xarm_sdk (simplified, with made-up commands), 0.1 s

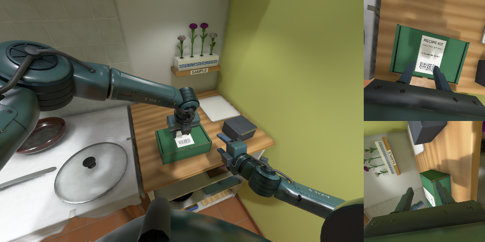R 441 -213 115, 92 17 -35, -34 -7 -94, 58. L 504 -62 127, 28 5 -96, 17 -98 0, 47. Base. Head -8 42. Camera 112 -12 548, 74 -10 -66, -14 -99 0
right.set_servo_cartesian([440.5, -212.6, 115.2, -110.3, -0.3, -79.5])
right.set_gripper_position(446)
left.set_servo_cartesian([504.0, -62.4, 127.3, 179.8, -16.8, 10.0])
left.set_gripper_position(360)
base.move(0.0, 0.0, 0.0)
head.move(-7.9, 41.6)

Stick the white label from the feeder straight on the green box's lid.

right.set_servo_cartesian([440.6, -212.7, 114.9, -110.4, -0.4, -79.6])
right.set_gripper_position(541)
left.set_servo_cartesian([500.0, -28.3, 158.3, 179.9, -16.6, 10.1])
left.set_gripper_position(542)
base.move(-0.1, -0.1, 0.0)
